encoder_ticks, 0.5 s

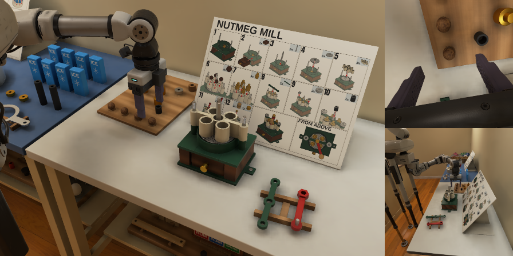R joints -39 100 86 113 79 90 25, 666 -146 75, 0 0 -100, 99 -17 0, 77. Torso joints 605. Base. Camera -114 -543 645, 75 27 -60, 33 -95 -1
1608,3187,3021,3335,2945,3071,2333,77,605,0,0,2048

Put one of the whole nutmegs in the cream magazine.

1607,3181,3032,3339,2955,3064,2331,37,605,0,0,2048
